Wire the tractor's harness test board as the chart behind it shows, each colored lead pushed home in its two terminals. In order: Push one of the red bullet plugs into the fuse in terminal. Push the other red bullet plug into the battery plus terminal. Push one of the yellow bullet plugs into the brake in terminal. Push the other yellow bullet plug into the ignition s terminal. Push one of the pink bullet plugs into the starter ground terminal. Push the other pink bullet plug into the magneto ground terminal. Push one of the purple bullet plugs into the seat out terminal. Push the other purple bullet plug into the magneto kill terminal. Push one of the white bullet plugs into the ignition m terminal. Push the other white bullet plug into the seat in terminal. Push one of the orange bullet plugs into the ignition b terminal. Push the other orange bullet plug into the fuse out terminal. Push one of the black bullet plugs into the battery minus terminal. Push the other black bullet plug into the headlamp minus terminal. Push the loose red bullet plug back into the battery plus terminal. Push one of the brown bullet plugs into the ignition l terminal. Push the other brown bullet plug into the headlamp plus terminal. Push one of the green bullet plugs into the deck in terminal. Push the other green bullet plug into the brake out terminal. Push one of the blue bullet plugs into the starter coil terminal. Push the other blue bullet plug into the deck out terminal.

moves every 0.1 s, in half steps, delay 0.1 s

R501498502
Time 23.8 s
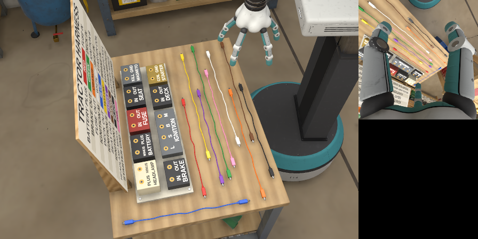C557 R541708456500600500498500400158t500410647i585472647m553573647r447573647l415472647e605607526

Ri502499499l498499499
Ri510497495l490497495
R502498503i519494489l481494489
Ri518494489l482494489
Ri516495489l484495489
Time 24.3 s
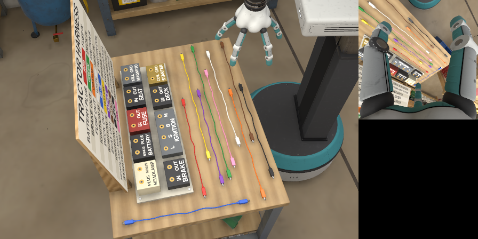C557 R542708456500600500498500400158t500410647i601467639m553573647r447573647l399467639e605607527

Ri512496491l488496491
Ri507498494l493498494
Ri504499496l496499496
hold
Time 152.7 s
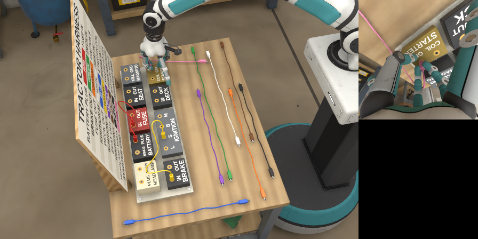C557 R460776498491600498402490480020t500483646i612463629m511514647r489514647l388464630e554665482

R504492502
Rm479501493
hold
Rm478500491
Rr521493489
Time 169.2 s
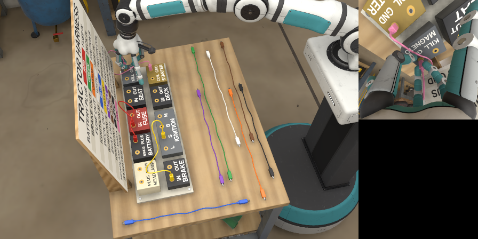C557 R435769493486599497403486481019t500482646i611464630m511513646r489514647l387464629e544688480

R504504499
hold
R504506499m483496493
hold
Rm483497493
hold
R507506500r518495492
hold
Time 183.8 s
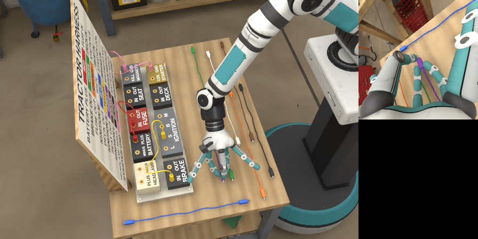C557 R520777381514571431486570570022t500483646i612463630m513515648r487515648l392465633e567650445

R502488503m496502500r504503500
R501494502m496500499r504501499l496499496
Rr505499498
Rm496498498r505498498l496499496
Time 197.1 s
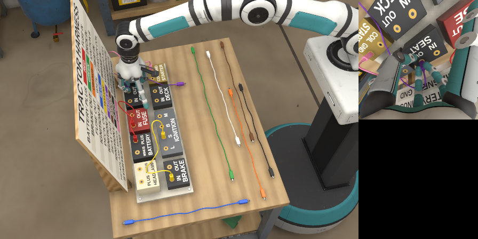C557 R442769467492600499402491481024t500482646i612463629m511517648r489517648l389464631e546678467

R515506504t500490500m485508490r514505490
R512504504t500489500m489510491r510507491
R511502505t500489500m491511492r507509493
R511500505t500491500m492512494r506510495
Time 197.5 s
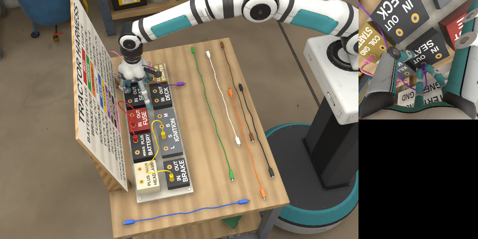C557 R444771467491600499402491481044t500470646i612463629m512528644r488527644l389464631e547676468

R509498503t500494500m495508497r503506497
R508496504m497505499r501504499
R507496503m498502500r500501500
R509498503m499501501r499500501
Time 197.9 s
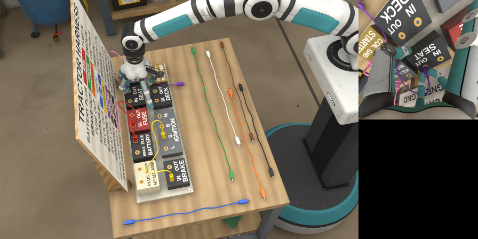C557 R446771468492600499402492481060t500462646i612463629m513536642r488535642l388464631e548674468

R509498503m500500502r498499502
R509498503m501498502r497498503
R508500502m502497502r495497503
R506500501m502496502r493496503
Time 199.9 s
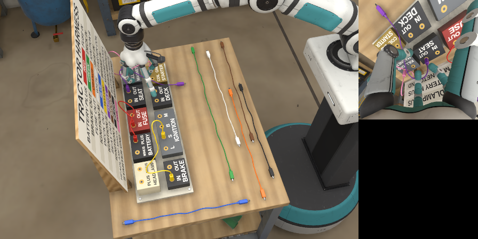C557 R451751469500600500402500479047t500469646i612463629m518525646r481526647l388463630e552665469

R574494535504498488500t500508497i499501501m496496498r505494497l501500501
R578536537504496488500t500501500i500500499m499499500r501499500l500500499
R572560536502496489500t500504499i500501500m498497499r503496499l500501500
R568566533502498489500t500510496i496501503m495492496r506492496l502501502
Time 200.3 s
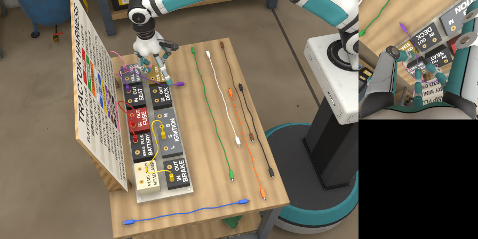C557 R467753477508600502403509477039t500473645i611464630m516522646r484522646l389464631e558656471

R566572530504498488500t500501500i501500499m500499500r500499500l498499498
R561574526504498488500t500496502m501502502r498502502l496499496
R549568522502498489500r496505503
R537556516502498489500l497499497
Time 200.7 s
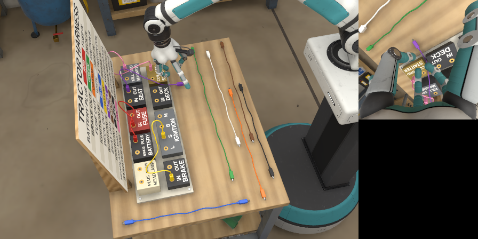C557 R481769483517598505405518475036t500474646i612464630m515521646r485521646l390464631e558656473

R523540509504498488500l497499497
R512526504503496491500
R506512501501498494500
hold
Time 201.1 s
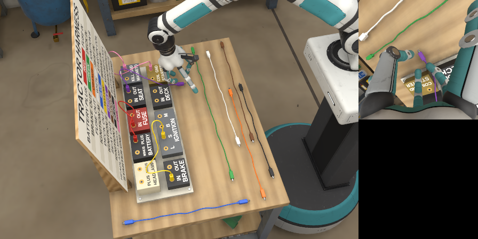C557 R485777485524597507407525474040t500472647i612464629m516522647r483523647l389464631e555661474

hold
R504502499499498503500
R506506498499496506500
R504504499
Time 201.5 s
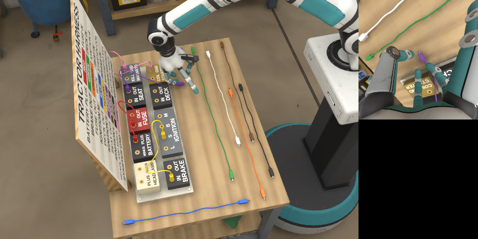C557 R486778485524597507407525473040t500472647i612464629m516522647r483523647l389464631e556660473

R503502501
hold
hold
hold
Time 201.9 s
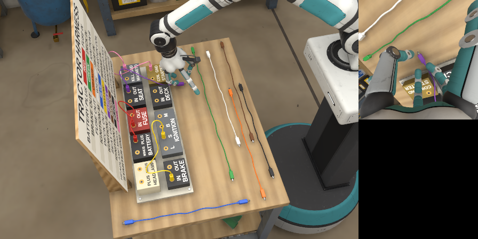C557 R486779485523597507407524472040t500472647i612464629m516522647r483523647l389464631e556660473

R506502501502500496500
R507508500502502492500
R506520501503502493500
R504528502
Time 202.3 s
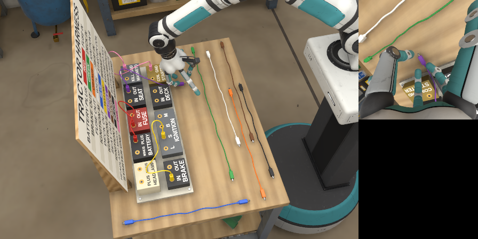C557 R487781485527596508408528474040t500472647i612464629m516522647r483523647l389464631e554663473

R503528501
R503522501500500500500
R503518501
R501510502
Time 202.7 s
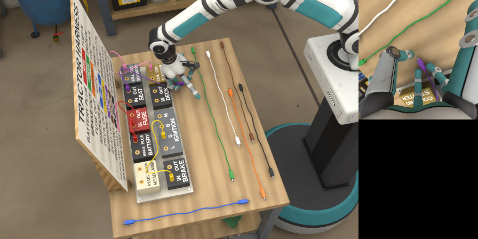C557 R487786485527596508408528474039t500472647i612464629m516522647r483520646l389464631e552666473

R501506502
R500504500499500498500r500504501
hold
Rr501505501
Rt500502500m499498500r502502501l498499498
R501504502t500505500m497495500r504498501
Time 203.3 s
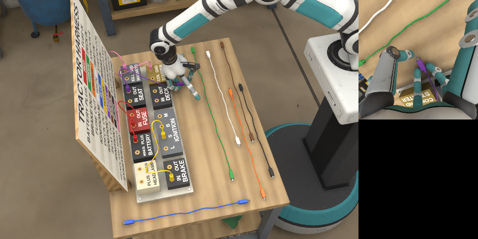C557 R487787485526596508407527474038t500472647i612464629m516522647r483519646l389464631e552666473

Rt500505500r504498500
R503504501t500505500m497495500r504498500
R503504501t500501500m499499500r502500500
Rt500507497i499500501m496495497r506496497l501500501
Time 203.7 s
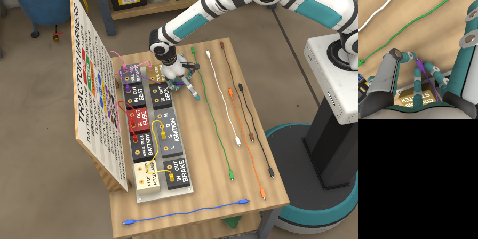C557 R487788485526596508407528474027t500478647i612464629m513517647r487515647l388464630e552666473

Rt500514492i497501503m492490493r510490493l503501503
Rt500519489i495502505m489486490r512487490l507502506
Rt500513492i494502505l508503506
Rt500507496i494502505m490492494r509493494l507502506
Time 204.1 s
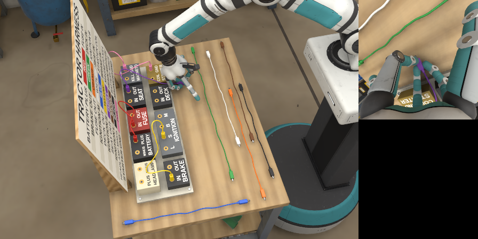C557 R487788485527596508408528474008t500491640i607465634m512509643r489506642l395466636e551667473

Rt500504498i494502505m489495495r509497496l506502505
Rt500503499i494502504l506502504
Rt500502499i494502504m490497496r509499498l504501503
Rt500501499i493502504m490498496r509500498
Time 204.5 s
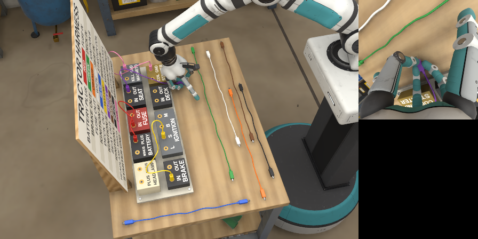C557 R487788485527596508408528474009t500491641i601468638m512509643r489506642l401468640e551667473

Rt500499500i493502504m491500497r508502499l503501502
Rt500498501i493502504m492501498r507503499l501500500
Rt500497502i494502503m493502499r507504500
Ri495502503m495500499r505501499l501500500
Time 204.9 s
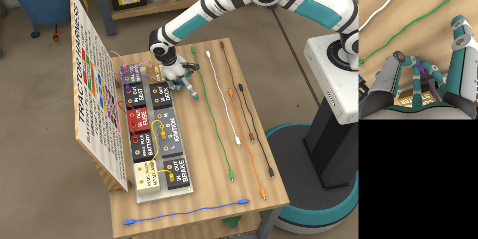C557 R487788485527596508408528474012t500489641i594470643m512511644r489508644l402468641e551667473

Ri495501503l504502502
Rt500493504i516495490m499505502r499508503l488496491
Rt500493504m499506503r499509504l487496491
Ri517495489m498506503r499510504
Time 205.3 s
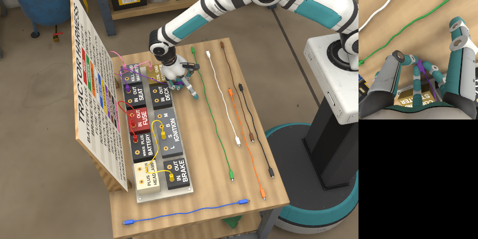C557 R487788485527596508408529474020t500483645i602467638m513514646r487512646l395466636e551667473

Ri511496491m498505502r501508502l493498493
hold
Rm498504501r502506501l496499496
Rm497504501l498499498
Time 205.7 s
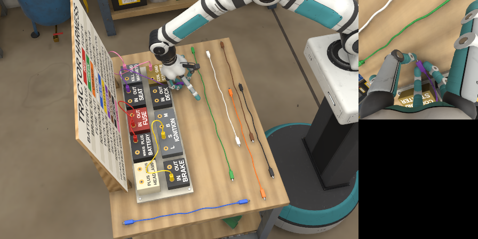C557 R487788485527596508408528474024t500481646i612463630m512515647r487516647l391465633e551667473

Rt500501500m498502500r502504500l496499496
R500500500t500502499m497499499r503500499l497499497
R500498500t500507497i498501502m495494497r505495497l498500498
R500490500t500512494i495502504m491490494r509490494l501500501
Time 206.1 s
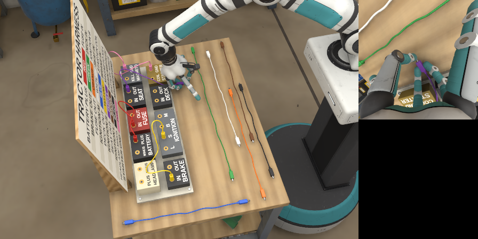C557 R487788485527596508408528474021t500483645i613463629m512515647r487515646l391465633e552666473

R503482501t500515491i493502506m489487491r511488491l504501503
R503472501t500509494i494502505m490491492r510491493l505502504
R503468501t500500501i494502505m492497496r508497497l507502505
R503468501t500498502i494502505m494499499r507500499l506502505
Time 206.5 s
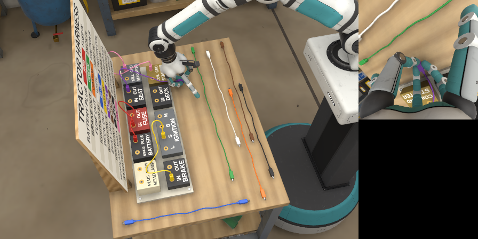C557 R487783485527596508408528474009t500491641i605466636m511509644r488508644l396466637e553664473

R501470502t500499501i494502504m494499498r508500498l506502504
R500474500i494502504m494499498r507500498l506502504
R501480502t500497502m494500499r506501499l503501502
R503488501t500495502i496501503m495502499r505503499l503501501
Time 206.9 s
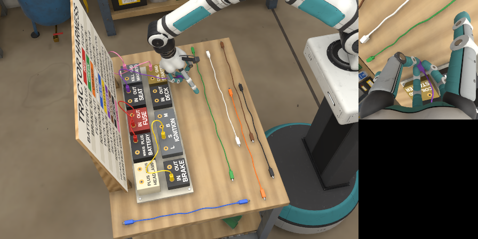C557 R487777485527596508408528474011t500490642i598468641m512510645r488509645l403468642e555661473

Rt500494503i498501501m496502500r505503500l500500499
Ri501500499m497502499r503502500l498499498
Rt500496502i511497492m498503500r502503501l487496491
Rt500497502m498503500l487496491
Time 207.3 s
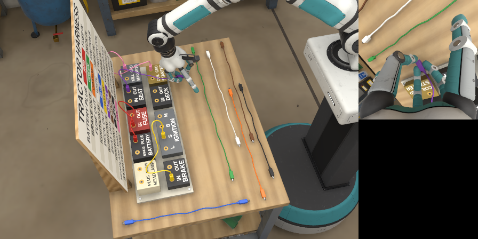C557 R487777485527596508408528474018t500484645i599468640m512513646r487512646l401468639e555661473

Ri511496491r503503501l488496491
R501498502i506498494m497501500r504502500l492497493
R501488512502494496500m496501500
R502476525506484491500r504500499
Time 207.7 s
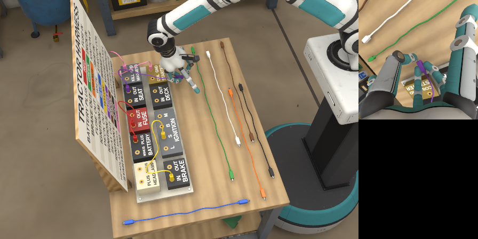C557 R487776486528595509409530472023t500482647i607465634m513516648r488515647l388463630e555661473

R504472548511478488500m495499499r504500499l499500499
R503478573514476485500r505500499
R503496583516474484500m494498498r505499499
R503520583517474486500m494498498r505499498
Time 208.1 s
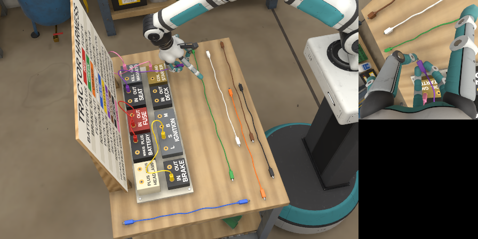C557 R487773502536590526420544459022t500482647i607466635m512516648r488515648l387463629e553664476

R502540564518474488500m494497498r506499498
R503556537518474488500m494497497r506499498
R502550513516478492500m493497497r506499498
R502534503513484494500
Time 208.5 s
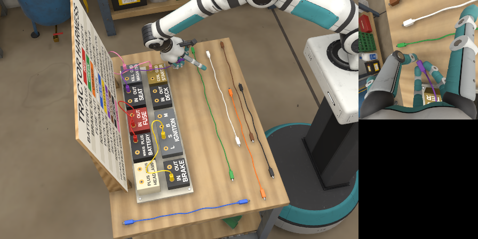C557 R487782510537583541431554452022t500482647i607466635m512515647r488515647l387463629e548673476

R504516499508490497500r507499498
R503508498m493497497r507498497
Rm492497497
Rr508498497
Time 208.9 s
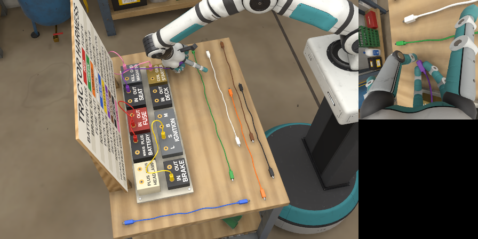C557 R488785510537581545434557451021t500482647i607466635m512515647r488514647l387463629e548674474

Rm492497496
hold
Rm492498496r508499497
Rt500496500m494501497r506503497
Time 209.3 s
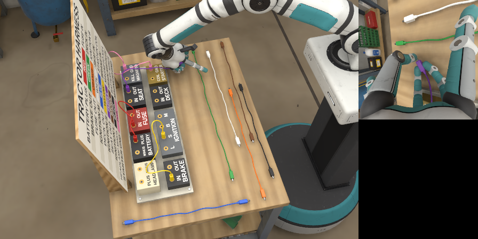C557 R487785510536581545434557451020t500482647i607466635m512514646r488514647l387463629e548674474

Rt500493500m496505497r504506497
Rt500490500m499509497r501511498
Rt500489500m502512498r498513498
Rt500489500m505514499r495515499
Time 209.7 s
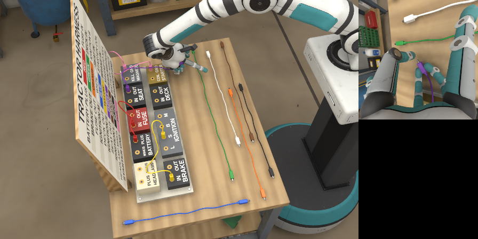C557 R488785510536581545434557451037t500472647i607466635m513522644r487523645l387463629e548674474

Rt500490500m508515499r492515499
Rt500493500m508510500r492514500
Rm506502502r492513501
Rm504501504r492512502
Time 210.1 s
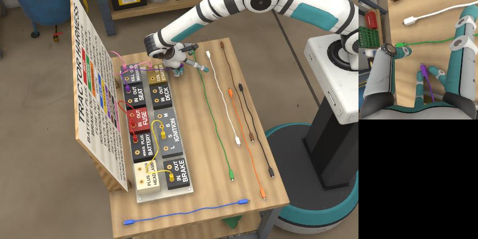C557 R489785511537581545434557451057t500462647i607466635m518533643r484531643l387463629e548674475

Rm504500504r492511502
Rm506501504r491511502
Rr491510502
Rm507503503r490510502
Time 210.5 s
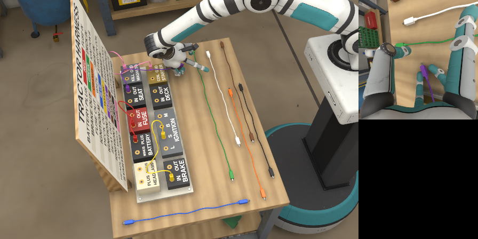C557 R489785510537581545434557451058t500462647i607466635m520528646r482533646l387463629e548674475

Rm507504503r490509502
Rm507505503r490508501
Rr490507501
Rm507507502r489506500
Rm508508502r489506500
Rr490505500
Rm508509502r490506500
R490496500m507510502r491506500
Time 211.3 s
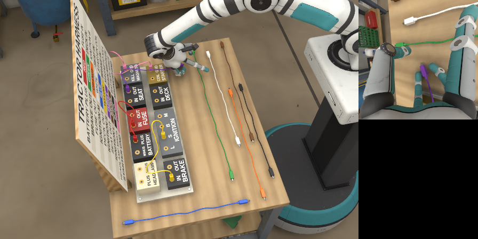C557 R489785510537581546435557451059t500462647i607466635m522528646r477531647l387463629e548674474

R489492498m507510502
R486486493m506510502
R484480491m503508501r495508500
R489480491m497499500r498505501
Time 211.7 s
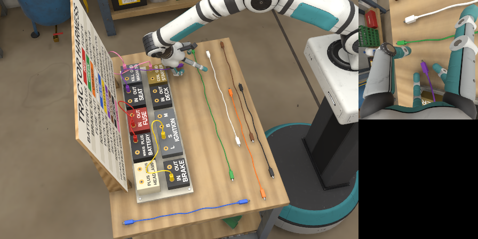C557 R486782509536582545434557451070t500462647i607466635m529537648r470532647l387463629e548674474

R492478491m495495499
R496482493m495493499r502502501
Rm496495499r505500500
R502496499r507496499
